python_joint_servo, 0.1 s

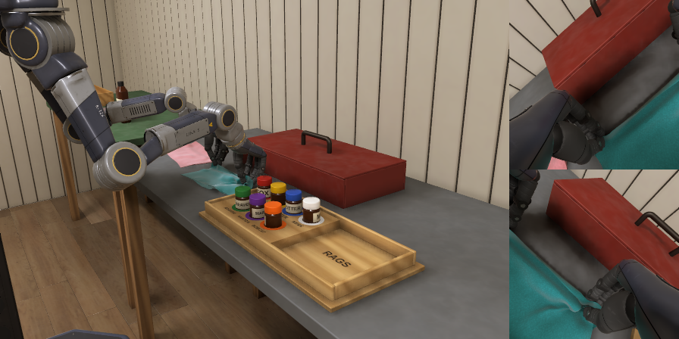R joints 46 32 -59 81 31 -61 3, 566 -201 27, -2 8 -100, 98 20 0, 0, tips 15 36 124, 22 50 125, 4 50 125, -13 47 122, -28 49 110. L joints -12 31 -17 70 1 -63 20, 580 -8 28, -1 -8 -100, -98 19 0, 0, tips 15 -36 124, 21 -48 125, 5 -47 126, -13 -47 122, -28 -49 109. Torso joints 615. Base. Camera -86 -1291 474, 50 80 -32, 84 -54 -4
right.servo_j([0.799, 0.561, -1.032, 1.412, 0.538, -1.057, 0.044])
right.gripper.move(0.000)
right.move_thumb(0.015, 0.036, 0.124)
right.move_index(0.022, 0.050, 0.125)
right.move_middle(0.004, 0.050, 0.125)
right.move_ring(-0.013, 0.047, 0.122)
right.move_little(-0.028, 0.049, 0.110)
left.servo_j([-0.211, 0.537, -0.304, 1.216, 0.015, -1.091, 0.357])
left.gripper.move(0.000)
left.move_thumb(0.015, -0.036, 0.124)
left.move_index(0.021, -0.048, 0.125)
left.move_middle(0.005, -0.047, 0.126)
left.move_ring(-0.013, -0.047, 0.122)
left.move_little(-0.028, -0.049, 0.109)
torso.move(0.615)
base.move(0.000, 0.000, 0.000)

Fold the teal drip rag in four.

right.servo_j([0.788, 0.567, -1.026, 1.390, 0.541, -1.035, 0.042])
right.move_thumb(0.016, 0.041, 0.122)
right.move_index(0.021, 0.051, 0.124)
right.move_middle(0.004, 0.055, 0.125)
right.move_ring(-0.013, 0.055, 0.122)
right.move_little(-0.029, 0.058, 0.110)
left.servo_j([-0.210, 0.545, -0.302, 1.190, 0.014, -1.066, 0.355])
left.move_thumb(0.016, -0.041, 0.122)
left.move_index(0.021, -0.051, 0.125)
left.move_middle(0.004, -0.054, 0.125)
left.move_ring(-0.013, -0.055, 0.122)
left.move_little(-0.029, -0.058, 0.110)
